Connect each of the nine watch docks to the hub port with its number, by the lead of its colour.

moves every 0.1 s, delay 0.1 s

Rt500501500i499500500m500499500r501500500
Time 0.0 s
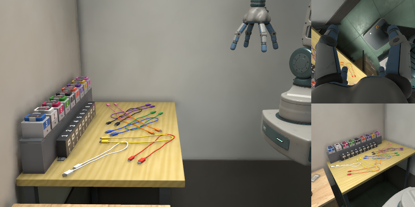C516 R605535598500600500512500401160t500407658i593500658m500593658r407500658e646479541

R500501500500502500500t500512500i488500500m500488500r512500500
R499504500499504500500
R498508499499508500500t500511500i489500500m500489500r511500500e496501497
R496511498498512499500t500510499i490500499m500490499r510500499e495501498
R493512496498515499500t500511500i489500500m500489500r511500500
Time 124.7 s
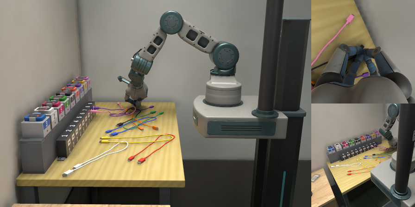C516 R475612661492571570596486525007t500483658i507500658m500510659r491500658e517511602

hold
hold
Rt500520488i473500480m500470478r528500479
Rt500508495i493500492m500490491r509500491
Rt500497499i511500499m500508498r491500498
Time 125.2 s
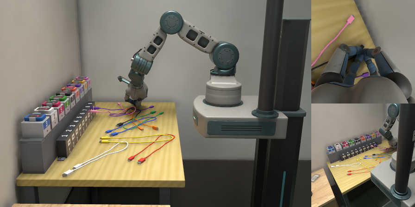C516 R475612661492571570596486525008t500483658i507500657m500510659r491500658e517511602

Rt500495500i514500500m500511499r487500500
Rt500494500r488500501
Rt500496501
Rr497500500
hold
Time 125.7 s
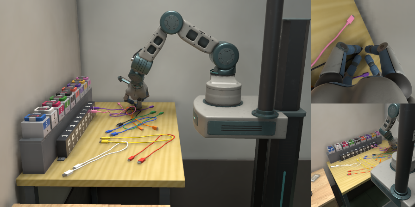C516 R475612661492571570596486525024t500478657i521500657m500521658r478500657e517511602

hold
hold
hold
R500498499
R500495499
R500491499
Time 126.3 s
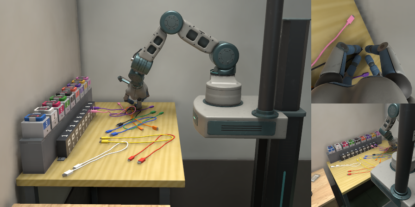C516 R475612661492571570596486525024t500478658i521500657m500521658r478500657e518510602

R500484498
R500478496
R500478494
R500482493
R499487494
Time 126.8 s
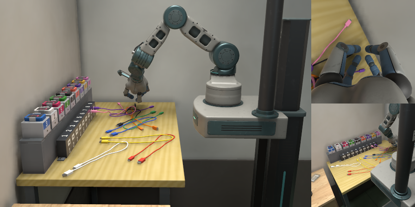C516 R475603659492571570596486525024t500478658i521500657m500521658r478500657e522504600

R500492496
R500496498
hold
hold
hold
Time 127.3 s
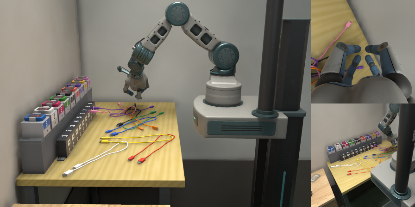C516 R475600657492571570596486525024t500478658i521500657m500521658r478500657e523502600

R500500499499500500500
R499501496498497498500
R497501489495493494500
R494501480492487489500
R491500470488481485500
R490499460485474482500
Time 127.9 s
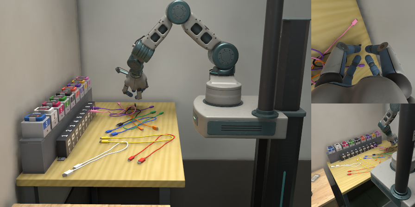C516 R474600651492577563589478539024t500478658i521500657m500521658r478500657e525499600

R490495452483467480500
R491490446482460479500
R494484442482455480500
R499479441482451481500
R504476443483449484500
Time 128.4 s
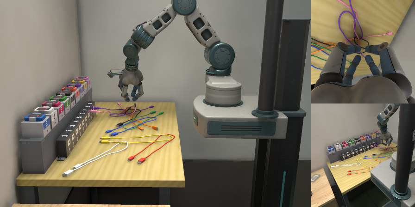C516 R470596623491595531532473591024t500478658i521500657m500521658r478500657e532489600

R507474448485450487500
R510474455487453489500
R511477463490459492500
R510481473492466494500
R509486481494476496500
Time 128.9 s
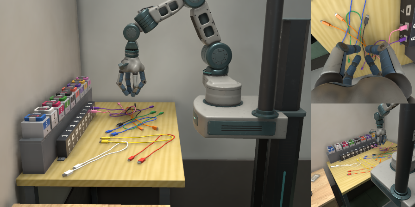C516 R475583598497600505449495586024t500478658i521500657m500521658r478500657e541484600

R505492490496486498500
R502497496
hold
hold
R499500501501498501500t500499500i502500500m500502500r498500500
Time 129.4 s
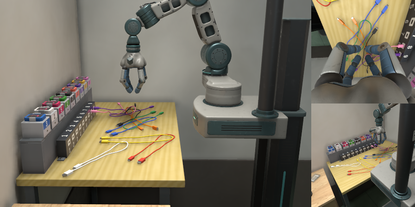C516 R477580595500600500435500576024t500478658i521500657m500521658r478500657e542483601

R499500503502496503500
R497502504503494505500
R494503505503492508500t500499500
R491504506502489510500
R489505506501488512500
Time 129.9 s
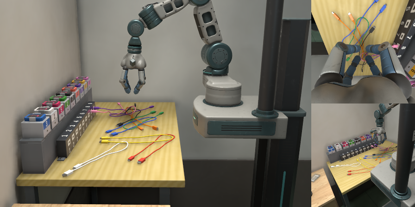C516 R474581597488599503426489567027t500477658i523500657m500523658r476500657e545482601

R489508505498487512500
R488509503496487511500
R489510502494487510500
R490512502492487509500
R491514501490487508500
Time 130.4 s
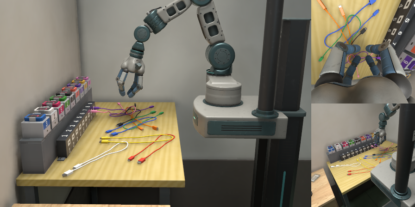C516 R468586598470595490415479549028t500476658i523500657m500523658r476500657e546483604

R492516500489488506500
R494517500488489504500
R496518499489489502500
R498518500491491500500
R500518500493493499500
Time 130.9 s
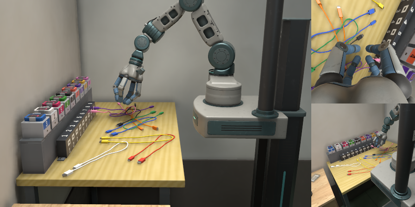C516 R465595597470589467408482535028t500476658i523500657m500523658r476500657e537490613

R501514500495495499500
R501510500497497499500
R501505500
hold
hold
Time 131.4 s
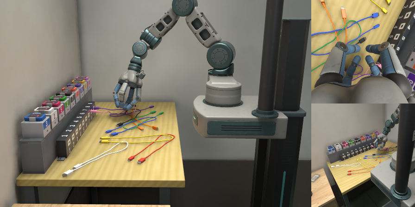C516 R465600597473588461406485531028t500476658i523500657m500523658r476500657e533493616

hold
R497502496498500501500
R495505492496500503500
R493511489493501506500
R492515488490502508500
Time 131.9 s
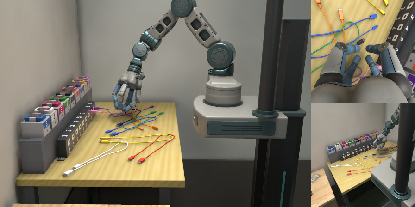C516 R463602594469584456407483533028t500476658i523500657m500523658r476500657e530496617

R493516490489502509500
R495516493490502508500
R497515495493501506500
R498514496495501504500
R498512497
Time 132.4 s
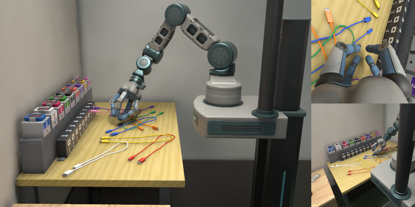C516 R461610590459572445410477538028t500476658i523500657m500523658r476500657e524505623

R499509498
R500506499
R500504499
R500502500
Rr498500501
